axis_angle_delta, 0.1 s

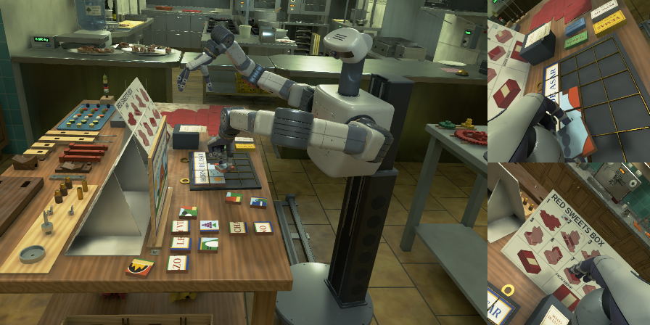R 535 -324 279, 0 0 -100, 100 0 0, 96, tips 15 -12 123, 21 106 124, 4 106 125, -13 107 122, -28 104 102. L 463 -49 69, -3 12 -99, -26 96 12, 32, tips 14 -14 124, 15 -78 126, 7 -45 63, -10 -43 56, -22 -42 51. Base. Camera 718 1161 667, -24 -87 -43, -97 23 6

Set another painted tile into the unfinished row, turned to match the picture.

right position: 0.0 0.0 0.0; rotation: 0.83 -0.55 0.07 0.1
left position: 0.4 -5.6 -0.1; rotation: 0.07 0.00 -1.00 7.5; gripper: 1.7; thumb: 0.1 -1.4 -0.2; index: 0.1 1.3 -0.2; middle: 0.0 0.1 0.1; ring: 0.0 0.0 0.0; little: 0.0 0.0 0.0
base: 0.0 0.0 0.0
